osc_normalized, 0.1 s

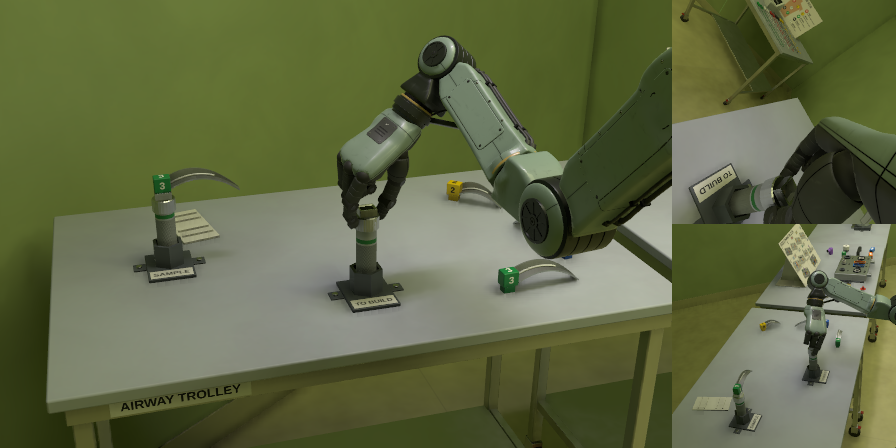R 675 133 139, 25 6 -97, -25 97 -1, 19, tips 20 30 148, 20 82 149, 8 54 76, -14 52 68. Base. Camera -489 646 697, 85 -34 -41, -37 -93 -1

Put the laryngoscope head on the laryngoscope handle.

[0.002, 0.000, -0.018, 0.000, 0.000, 0.000, 0.93, 0.000, 0.000, 0.000, 0.000, 0.000, 0.000, 0.000, 0.000, 0.000, 0.000, 0.000, 0.000, 0.000, 0.000, 0.000]
